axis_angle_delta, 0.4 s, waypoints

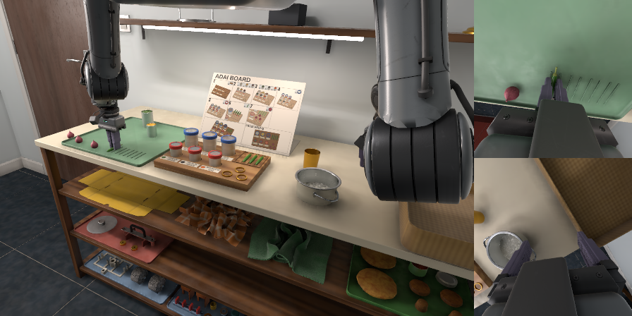R 315 -337 958, 32 -13 -94, -39 -92 0, 94. L 312 607 819, 0 0 -100, 1 -100 0, 9. Base. Camera -441 -271 1289, 82 38 -43, 43 -90 3

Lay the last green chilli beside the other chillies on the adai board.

right position: 0.0 -0.1 0.0
left position: 0.5 -1.8 3.9; rotation: 0.53 -0.13 -0.84 0.2; gripper: 0.7
base: 0.0 0.1 0.0
